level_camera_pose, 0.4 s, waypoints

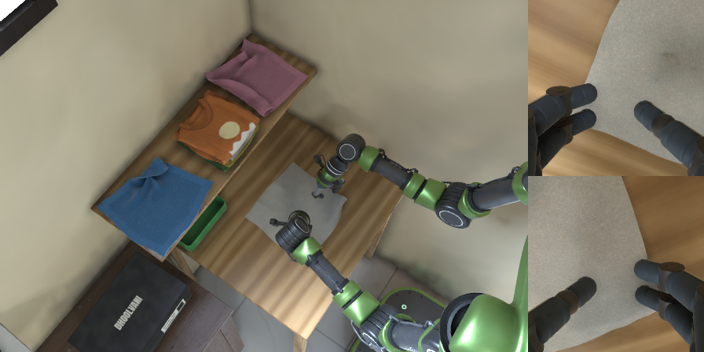R 145 1643 743, 0 100 0, 82 0 57, 30, tips 0 -25 146, 12 23 147, -12 23 146. L 40 1631 574, -1 100 0, 27 0 96, 29, tips 0 23 146, 12 -23 146, -12 -23 146. Base. Camera 2493, -4 90 44, 100 4 0
R536911436500600500582500557030t500500500i500500500m500500500 L510908393499600500527500596029t500500500i500500500m500500500 B500500500

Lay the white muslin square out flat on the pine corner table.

R536917436 L509917396500600500527500596030
